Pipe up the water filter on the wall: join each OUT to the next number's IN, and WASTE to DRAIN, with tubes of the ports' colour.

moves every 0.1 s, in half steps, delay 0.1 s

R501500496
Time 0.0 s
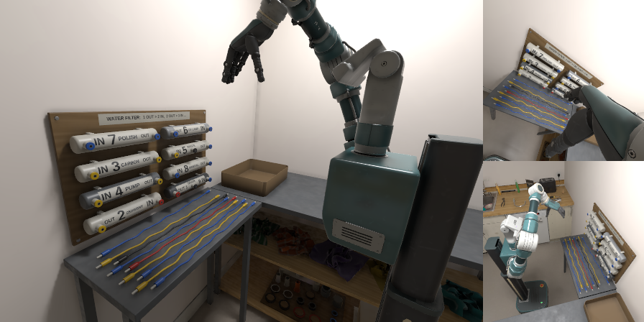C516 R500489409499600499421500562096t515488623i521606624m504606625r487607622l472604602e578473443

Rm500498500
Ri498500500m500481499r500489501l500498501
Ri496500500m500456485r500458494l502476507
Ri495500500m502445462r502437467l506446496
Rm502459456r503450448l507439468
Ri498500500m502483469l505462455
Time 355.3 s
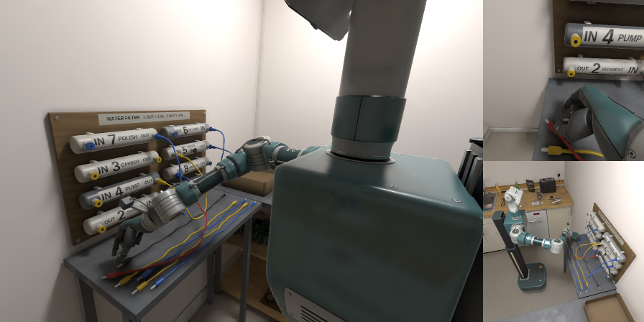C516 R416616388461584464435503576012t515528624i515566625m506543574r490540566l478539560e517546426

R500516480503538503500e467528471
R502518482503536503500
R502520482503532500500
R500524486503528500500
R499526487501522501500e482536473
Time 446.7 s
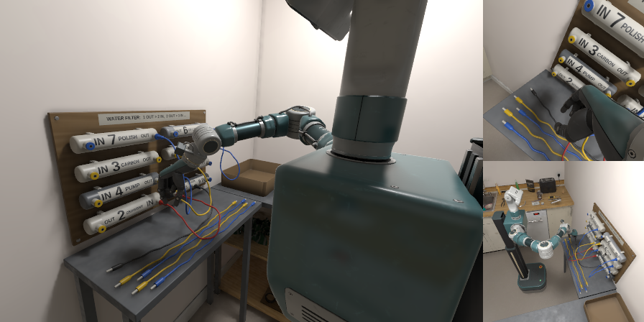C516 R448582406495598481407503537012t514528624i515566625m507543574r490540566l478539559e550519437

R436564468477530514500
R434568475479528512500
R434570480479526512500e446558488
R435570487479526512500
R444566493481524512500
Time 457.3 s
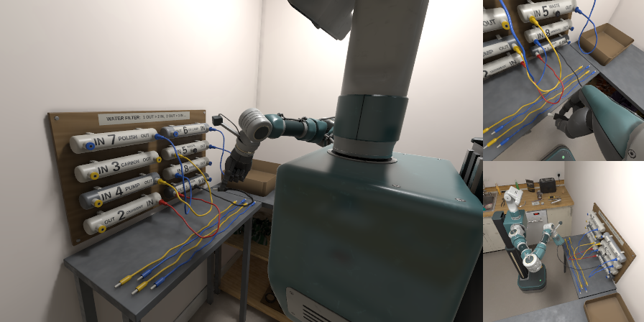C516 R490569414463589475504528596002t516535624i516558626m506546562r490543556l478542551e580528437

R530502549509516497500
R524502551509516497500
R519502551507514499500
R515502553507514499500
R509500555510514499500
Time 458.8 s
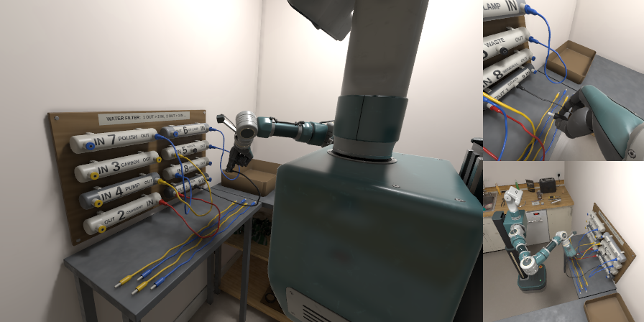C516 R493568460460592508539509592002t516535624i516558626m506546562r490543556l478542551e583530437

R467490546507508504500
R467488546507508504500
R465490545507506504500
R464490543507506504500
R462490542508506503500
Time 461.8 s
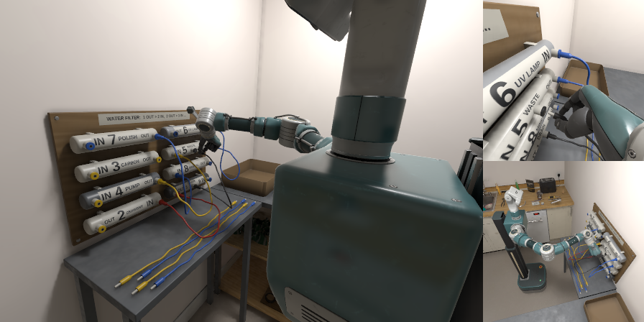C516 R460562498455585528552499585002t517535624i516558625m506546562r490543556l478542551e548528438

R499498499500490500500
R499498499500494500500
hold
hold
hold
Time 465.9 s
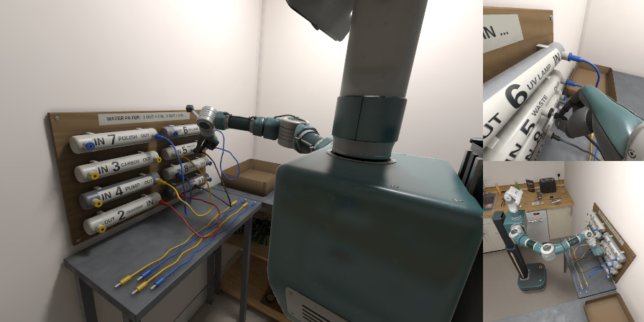C516 R457561500454585525546499589001t516536624i516558625m506545563r490543556l478542551e546528438

hold
R496498496
Rt501523490i504476489l500500501
R494498497t503532484i507468482
R492498497t503532484i506467482
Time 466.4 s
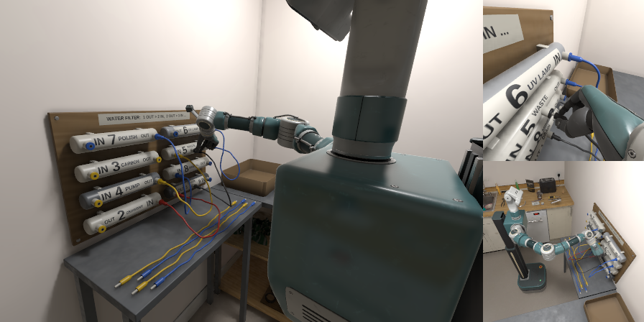C516 R457561500454585525546499589000t516537624i517558625m506545563r490543556l478542551e546528438

R490498496t503532484i507466481l501500500
R489500497
R486500497
R484500498
R484502498
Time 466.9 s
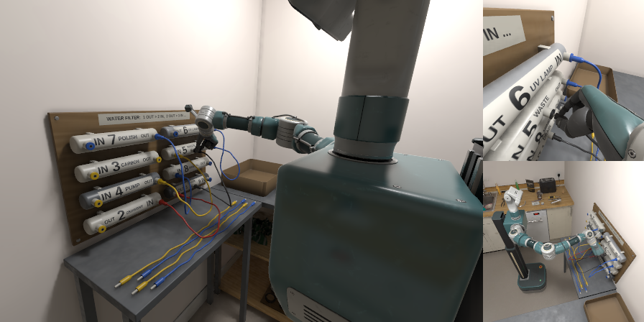C516 R456561500454585525546499589000t516537624i516557625m506545563r490543556l478542551e544528437

R484502498
R484502498
hold
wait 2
R493502496t502517494i503482493
R496502496t501500500i500499500e501494501
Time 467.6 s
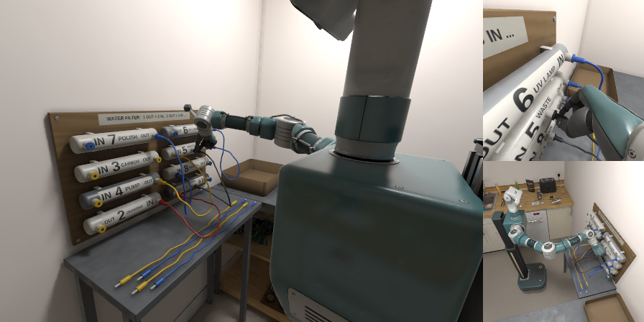C516 R455561501454585525547499589000t515538624i516558625m506545563r490543556l478542551e542528437

R496502496t500499500i500501500
R500500494t500499500i500501500
R510492490500498500500t500498500i500500499
R520482481500496500500t500497500i500500499
R528474465500490500500t501493500i500504499m500500502r500498503l500498502
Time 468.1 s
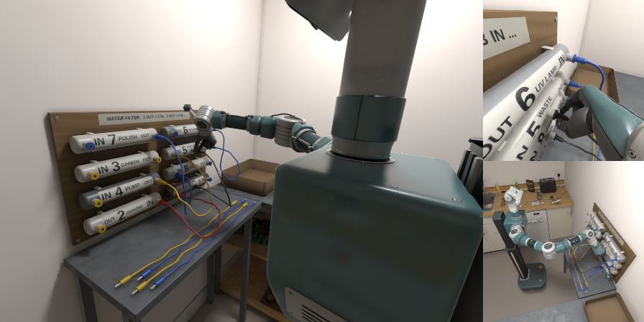C516 R455560501453585525545499589003t515536624i515562626m506545563r490543556l478542551e544527437

R529470450497484500500i499505499m500499507r500499503l501497503
R527470433496480499500t500495500i499503500m500500505r500498506l500498505
R523472417496476499500m500500503l500499504
R517474403496474499500m500500502r500500504l500500503e549492502
R516474393494472497500i500499500r500500502e544486499
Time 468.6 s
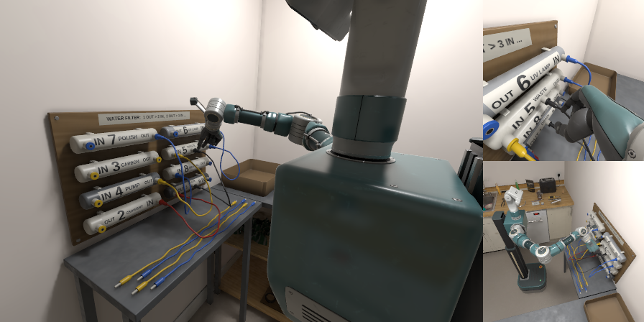C516 R461553486451585516532501595012t515529624i515566625m506544568r490541562l478539556e558525439

R513476390494472497500m500500502r500500502l501500502
R512478388494472497500m500500502
R509482388496472496500m500500502r500500502l500500502
R506486388496470496500m500500502r500499501
R502492387496468496500m500500502r500499501
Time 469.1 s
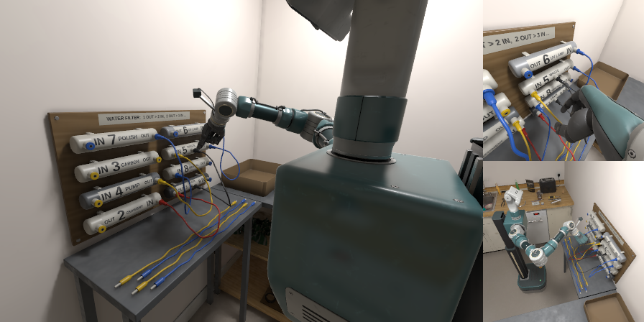C516 R464547457450587500507504600011t515528624i515566625m506543571r490541565l479539559e567523438

R499500387496468496500m500500502e504492499
R494508387496466496500m500500502e496490499
R489516388497466497500
R481530394499464499500
R475542399499464499500
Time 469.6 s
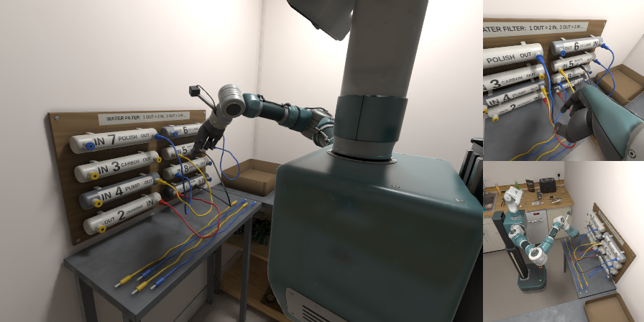C516 R463548427456588484478507597011t515528624i515565625m506543574r490540566l478539560e566521438

R468554409500464500500
R463566419499464501500e466524502
R457576430500466503500e463532502
R455582438500468503500e460540502
R453588448499470504500e460546499
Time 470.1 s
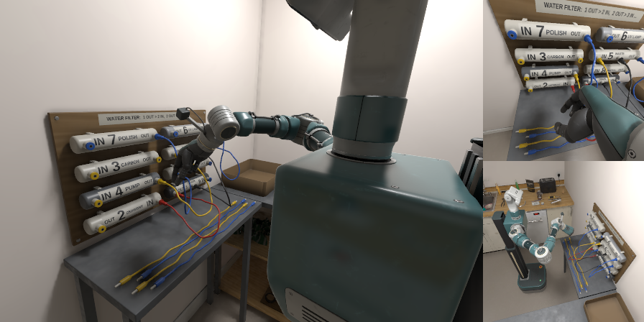C516 R454564404463588470447506585011t515528624i515565625m506543574r490540566l478539560e556527439

R451590455497472506500e460550496
R450594462498474507500e462552495
R450596468498476507500
R451596475497478506500
R452590479499480504500
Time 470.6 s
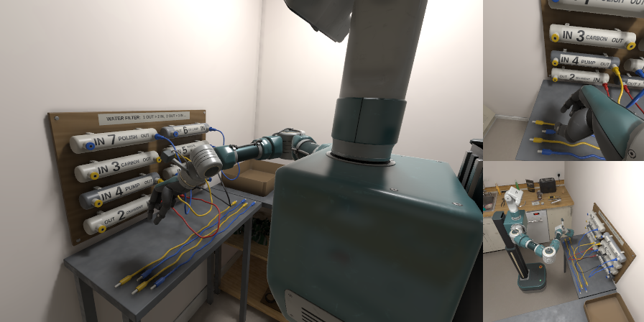C516 R439591391469586459425505566011t515528624i515565625m506543574r490540566l478539560e542543437

R458582482499484504500e466544485
R465570484499486504500e473534487
R475556485499490504500e476530487
R485542487500494503500
R492520491
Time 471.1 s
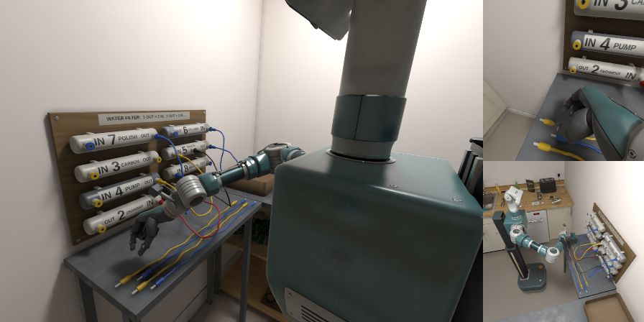C516 R430610387473585454417504556011t515528624i515565625m506543574r490540566l478539560e535551434

R497506497
hold
hold
hold
R496512490
R490526481501500501500
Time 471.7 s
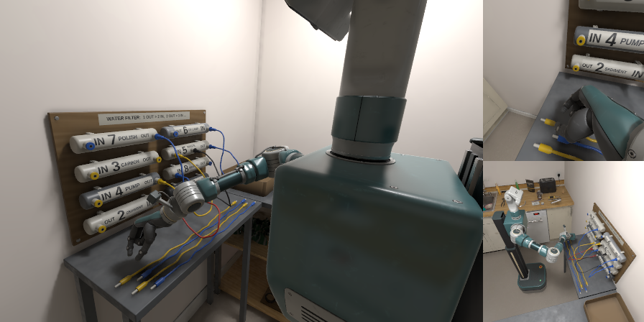C516 R429612387473584454416503555011t515528624i515565625m506543574r490540566l478539560e534553433

R485538473
R482542473503500503500
R486544477
R493540484500500503500
R497532491
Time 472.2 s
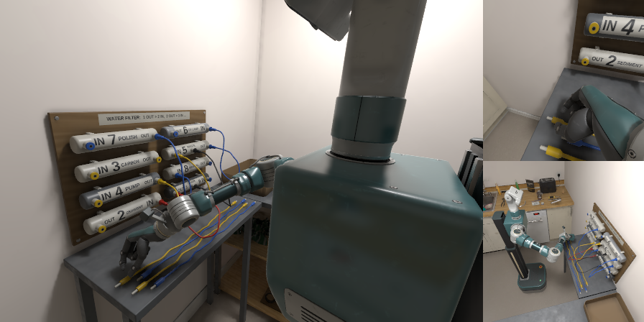C516 R425623381472585455416501555011t515528624i515565625m506543574r490540566l478539560e529563429

R500524497e497510494
hold
hold
Rt501504499i501496499
Rt501510498i502490498m500500497r500500497l501501498
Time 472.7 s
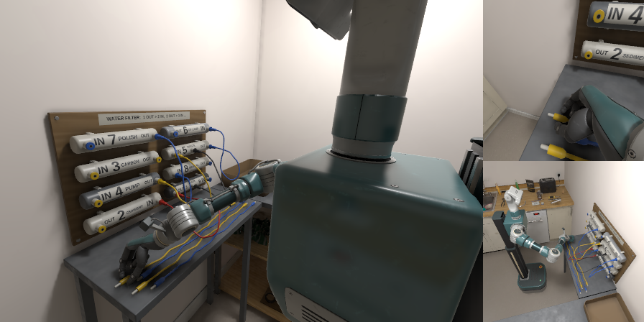C516 R425627381471584455416501555011t515528624i515565625m506543574r490540566l478539560e529564428

Rt501515496i502485496
Ri501490497m500500497r500500497l501500497
R501500499t500503500i500498500m500500497r500500497l501500497
Rt500499500i500501500m500500497
Rt499499500m500500497r500500497l500500498
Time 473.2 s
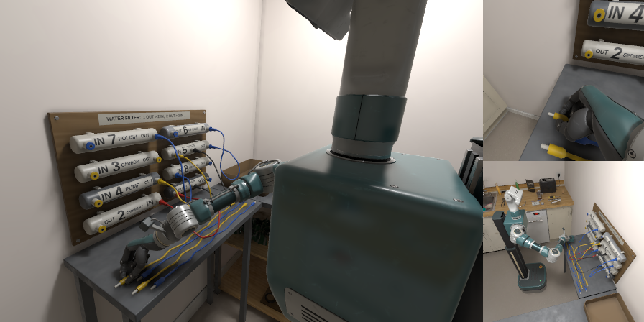C516 R425627381471584455416501555002t516535623i516559624m507543570r490540562l479539556e529564428

Rt499500500m500500497r499501498l500500498
Rt499501500i500499500m500501498l500501499
Rt499502500i500498500l500501499
Rt499503500i500497500r500501499
Rt499504499i500496499m500500499l500501499
Rt500505498i501495498m500500498r500501498l500501498
Rt500506498i501494498m500501497
Rt500504499i501496499r500501498l500500498
Rt499501500i500499500m500500499l500500499
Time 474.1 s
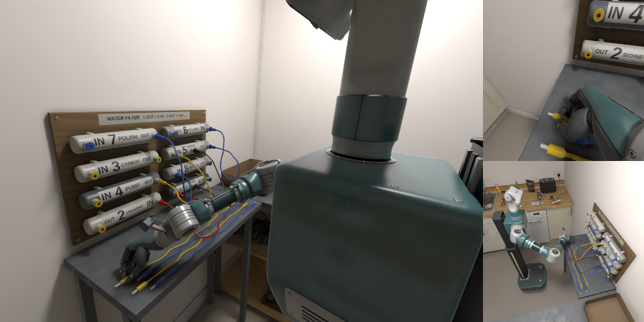C516 R425627381471584455416501555003t516534623i516559624m507545564r490542557l478542552e529564428

Rt499503500i500497500m500499501r500501500
R500500497t499504499i500496499l501500501
R500496497t499506499i500494499l501500500
R500494497t500507498i501493498m500501499r500500499
Rt500506499i501494498
Rt500502500i501497499
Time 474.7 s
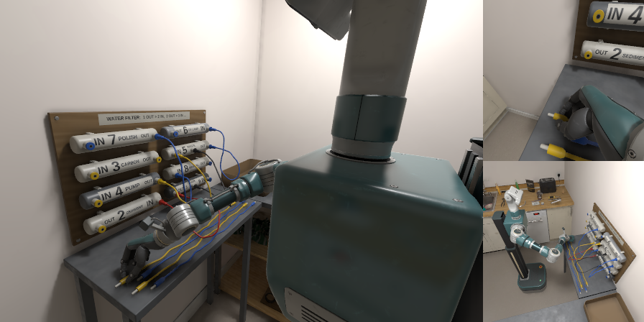C516 R425627381471584455416501555002t515535624i516559625m507545564r490543557l479541551e529564428

Ri500499500m500499502r500500502l500499502
Rm500499503r500499503
Rt500505499i500495499m500499504l500499502
Rt500507498i501492498m500500501
R501498496m500501499r500501499l500501499
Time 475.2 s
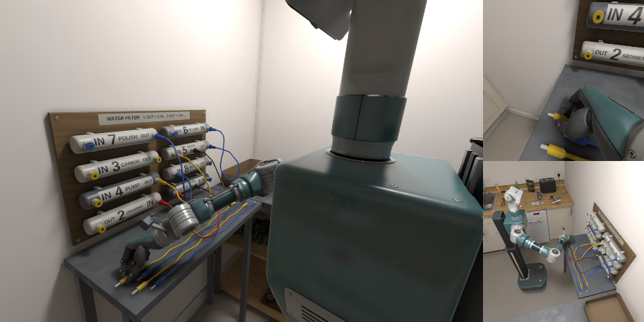C516 R425626381471584455416501555002t515534624i516559625m507544567r490542559l478540553e529564428

Rt501508498i501492498m500501498r500501498
R500496497m500501498l500501498
R500490497r499501498
R500484497m500500499
R501476499500502500500
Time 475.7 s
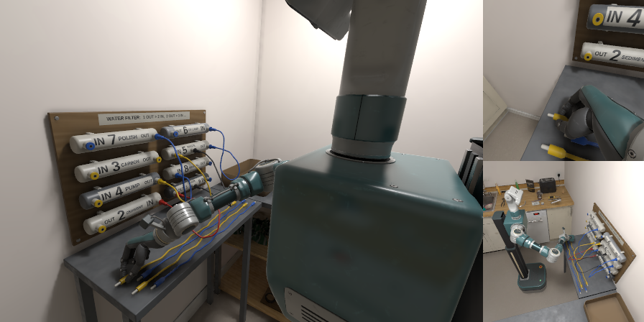C516 R425625381471584455416501555002t515535624i516558625m507545564r490543557l478541551e529563428

R501468499501504501500
R504462501504508501500
R506456506504512501500
R508450511506514500500e504474510
R511446517506516497500e503466511
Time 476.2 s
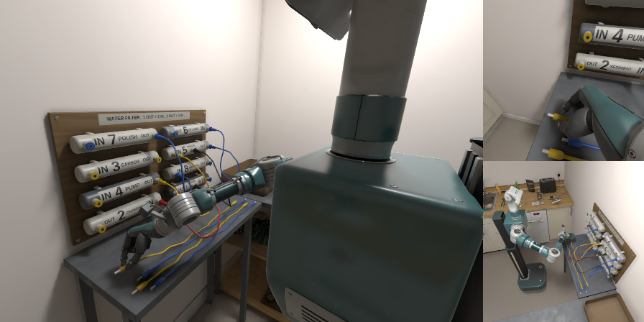C516 R426615382467585459420499561002t515535624i516558625m507545564r489543556l478542551e531561430

R514440523506520497500e505466511
R515438527507522499500
R514436529509522497500
R511436531509522497500
R508436531507522499500
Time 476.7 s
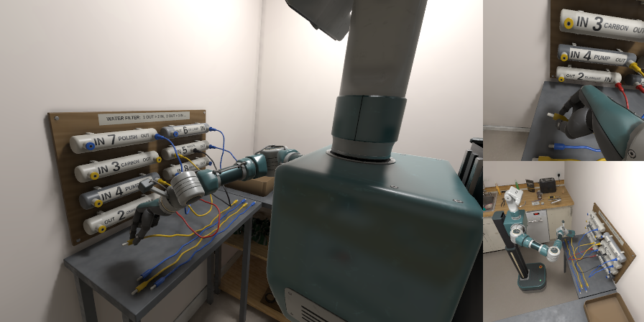C516 R429599390462588471433496574002t515535624i516558625m507545564r489543556l478542551e532552433

R506436533507522499500e500462506
R505436534507522499500e493456501
R501438535509524497500
R498440535507524499500t500505499i500496499
R494440537508524500500t500505499i501496499
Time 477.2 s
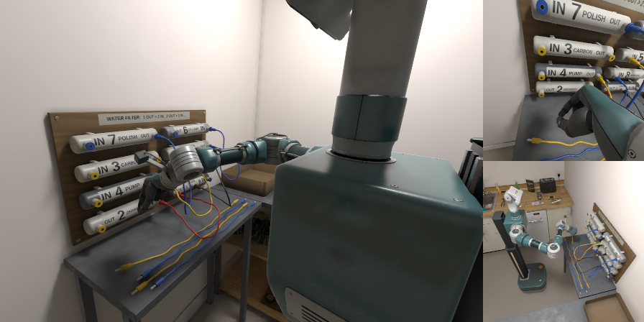C516 R431582401458590485451492587000t516540623i517553624m507545564r489543556l478542551e531542434

R494452528507520502500t499500502i500500502m499499511r501497510l501498508
R496476513t500501501i500499501
Rt500502501i500497500
Rt500506498i501493498m500500502r500500502
Rt501511496i502488496m500500498r500500498l500500499
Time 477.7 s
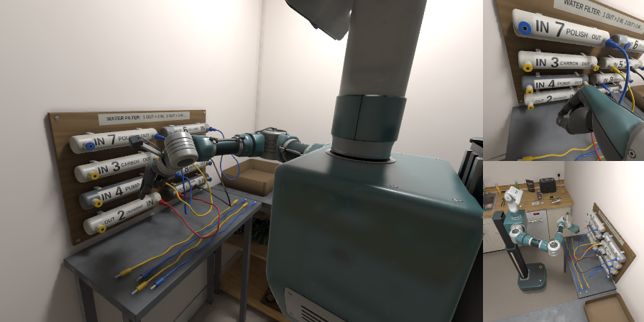C516 R429574406456590493461488591000t515540625i516553626m506544574r490540566l479539559e529538433

R501498496500498500500t501507497i502492497
R500498494497492500500t501498499i500503499m500500499r500500499l500499500
R499516490493486501500t500489500i498512500m500500502r500500501l500500501
R500546486490484501500t500488500i498513500r500500502
R499572479489480500500
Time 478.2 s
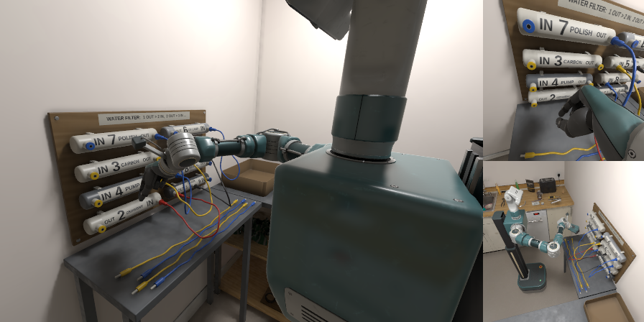C516 R429577405457589487454491589000t515535624i516558625m506544574r490540565l478539559e531539434

R498586474487474501500i499505500e525544506
R496594470486470503500e521546502
R498594472484470501500e518548499
R498586472487472501500e514542497
R498574474493476501500
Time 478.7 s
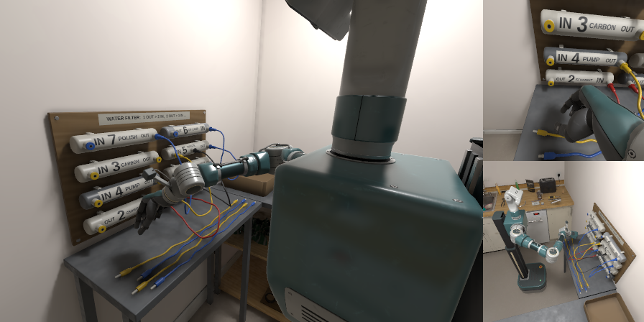C516 R429601398462586465434501575011t515528624i515565625m506544575r491540566l478539559e536551434

R493558479496482501500
R492544483497488500500
R493526487497494500500
R499510493
hold
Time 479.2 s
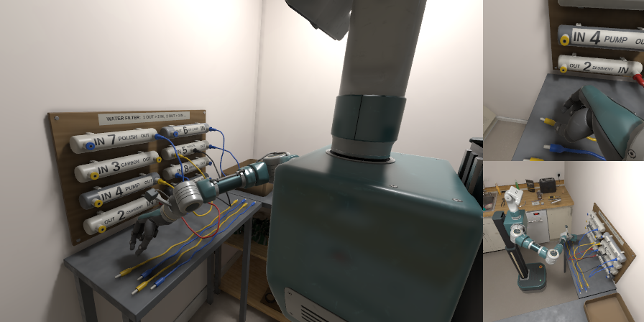C516 R427613393467584458425504566011t515528624i515565625m506544575r491540566l478539559e536558433

hold
hold
hold
R493512490501500501500
R486524483503500503500
R482534476503502503500
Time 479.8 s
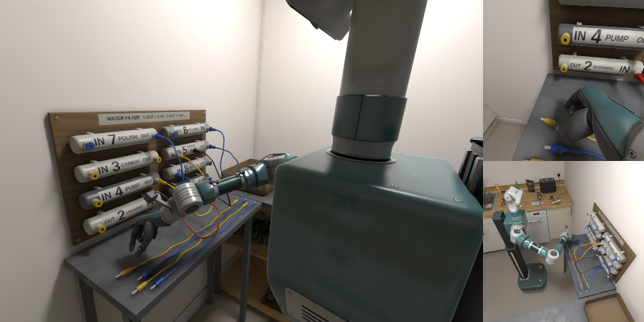C516 R426615393466584458425503566011t515528624i515565625m506544575r491540566l478539559e535559432

R481538474503504503500
R486542477e479528481
R492540486501502501500e486522486
R496532493
R500522497
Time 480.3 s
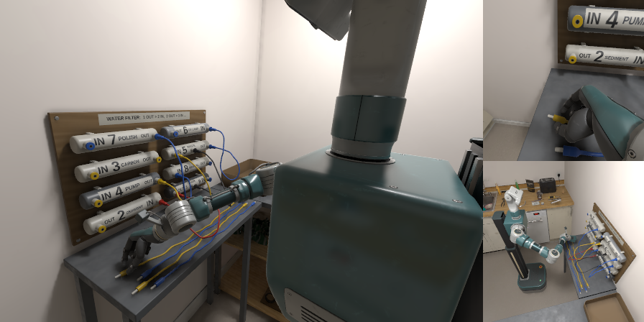C516 R422625388464584460426501568011t515528624i515565625m506544575r491540566l478539559e530567428

hold
R500504497
hold
R500504497501500499500
hold
Rt499502500i500499500
Rt499505500i500497500
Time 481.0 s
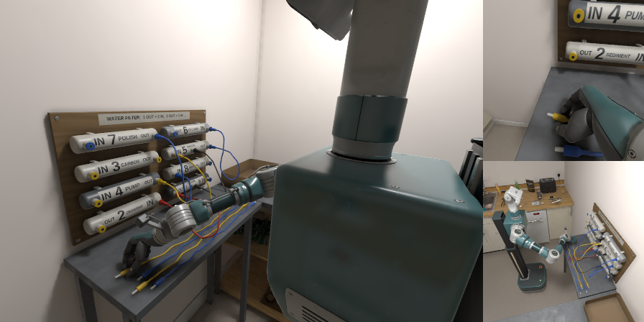C516 R422627388464585461426500568011t516528624i515564625m506544575r491540566l478539559e530568427

hold
Ri500496500
Rt499504500i500496500
Rt499504500i500496500
R503504497t499504500i501495500
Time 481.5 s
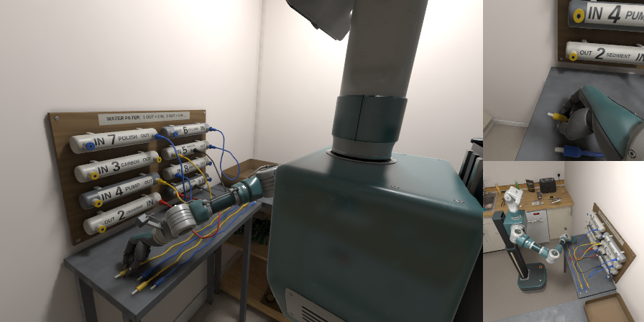C516 R422627388464585461426500568004t516533624i516560625m506544574r491540566l478539559e530568427

Rt499501500i500499500
Rt499505498i501495498m500500499r500500499
Rt499509497i501491497m500500497r500500497l501500498
Rt500511496i502489496
Rm500500497r500500497l501500497
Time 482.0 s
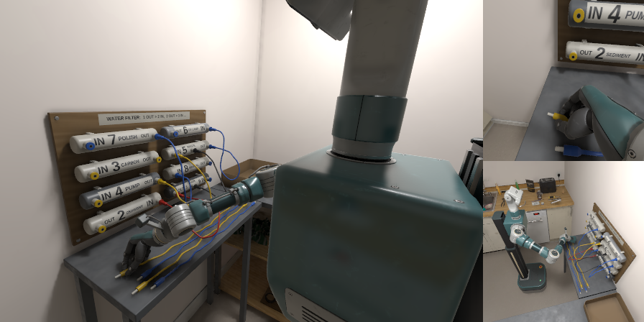C516 R422627388464585460426500568002t516534624i516558625m506544573r491540564l479539558e530568427

Rt500511497m500500497r500500497
Rm500500497l500500498
Rm500500497r499500497l500500498
R500502497
Rm500500497r500500497l500501498
hold
Rm500500497r500501498l500501498
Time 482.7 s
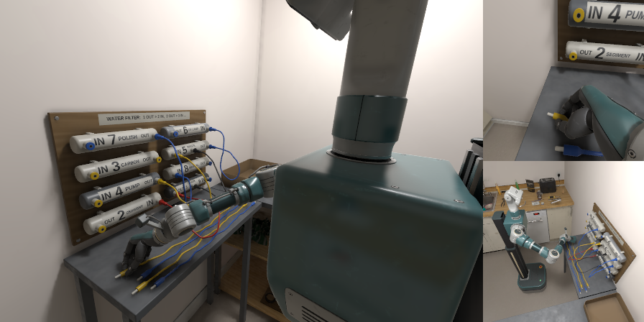C516 R423627388464585460426500568001t517535624i516558625m506544567r490540559l479540553e530568427

hold
Rm500500497l500501498
Rm500501498r500501499
hold
R500500497t500510497i501491497r500501499
R500498497t500509497r499502499
R500496497
R500494497t500508498i501493498
Rt499505499i500496499m500500501r500500501l500500501
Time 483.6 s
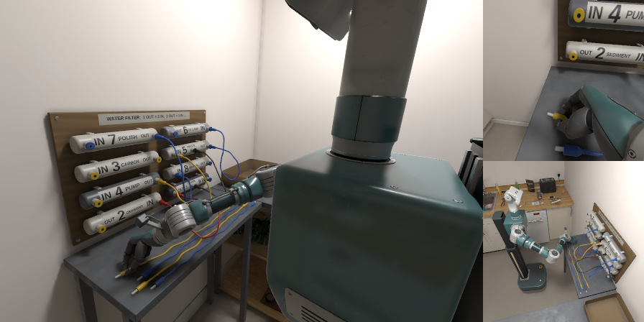C516 R422627388464585461426501568002t516535624i516558625m506545563r490543556l478542551e530568427

Rt500504499i500497499m500499503r500499502l501499502
Ri500496499r500499503l501499503
Rt501505498i501494498m500499503r500499503
Rt501510497i502490497m500500501r500500501l500500501
Ri502489497m500501499r500501498l500501499
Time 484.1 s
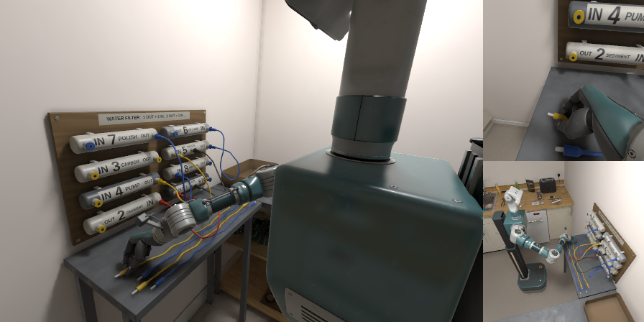C516 R422626388464585461426500568002t516535624i516559625m506544566r490542559l479541554e530568427

R500498497m500501498l500501498
R500496497t501510497m500501498r500501498
R500490497i501490496m500500498r500501498l500500499
R501484499500502500500l500500499
R501474499501504501500
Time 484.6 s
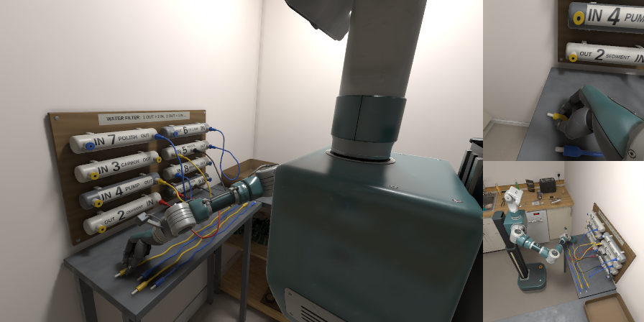C516 R422625388464585461426500568002t516535624i516558625m506545563r490543557l478541552e530567427

R503468500504506501500
R503462503507510502500
R504460507507512502500e497482506
R505456514510516502500e496476507
R505452523513518499500
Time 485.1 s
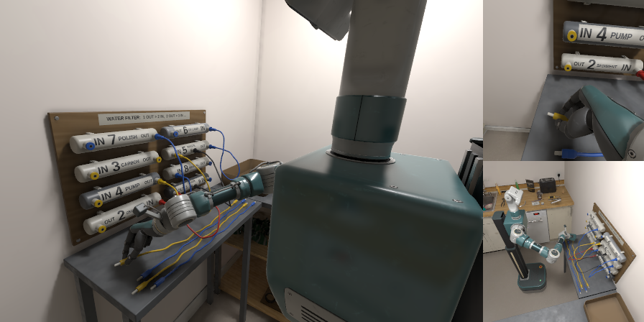C516 R423616390460586468432496574002t516535624i516558625m507545563r490543556l478542551e530564429

R505446528514520497500
R506444533514520495500
R505444537514520495500
R505442540516520493500
R502442540516522493500e486462503
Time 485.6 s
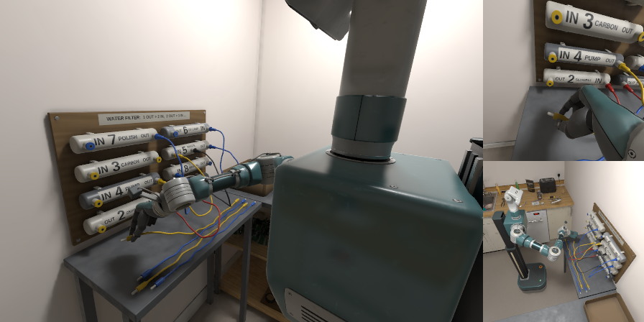C516 R424603399458589485445489583002t516535624i516558625m507545563r490543556l478542551e528558430

R501442541516522496500e483462500
R499446540516522496500e480464497
R498446541514522495500e477466494
R495446541514522495500e480470494
R494448539516520496500e478470491
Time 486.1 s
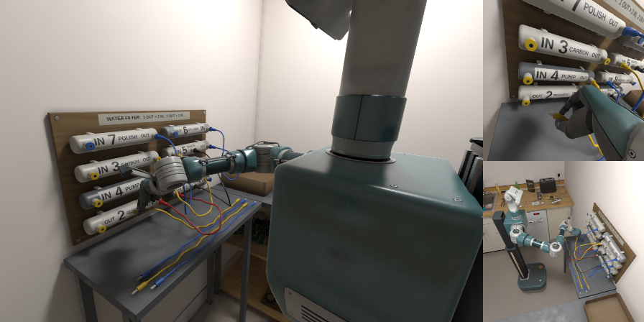C516 R425588411461592505463479590002t516535624i516558625m507545563r490543556l478542551e523548429

R491450537516522496500e475472488
R489452538516522499500e472474485
R485454536516522499500e475474485
R484456535517522500500e472476482
R484458532516522502500e469478480
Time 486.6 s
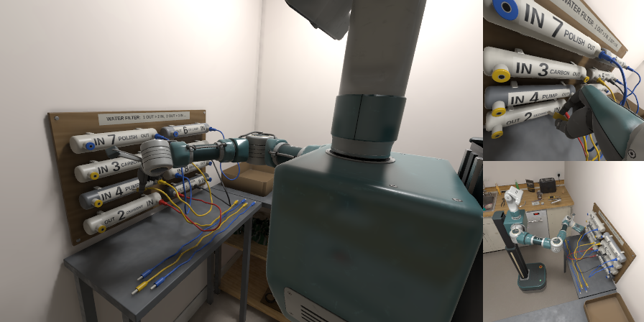C516 R422575423467591524480468593002t517535624i516558625m507545563r490543556l478542551e517540426

R482460531517522503500
R484462529517520503500
R485468528517520503500
R487470529518520505500
R490470527518520505500
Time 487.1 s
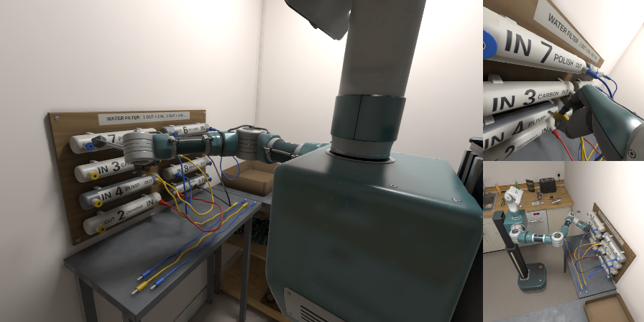C516 R418565433472586543499455589002t517535624i516558625m507545563r490543556l478542551e509535421

R494474525517520506500
R500480523517520506500
R507486521518518505500
R517488520520518506500
R528496520518518507500e499500499
